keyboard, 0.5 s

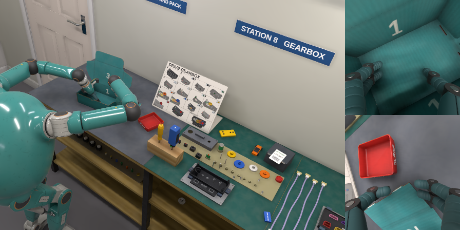R -141 1223 1427, 41 90 -11, -80 30 -53, 46, tips 0 -31 129, 12 29 131, -12 35 131. L -379 1251 1596, 33 90 28, 57 5 -82, 85, tips 0 52 145, 12 -50 147, -12 -50 146. Base. Camera 1273, 6 64 76, 100 -9 0

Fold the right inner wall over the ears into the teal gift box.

R> a31 r44 w21 i8 e16 j17 x6 middle 0 -3 -1
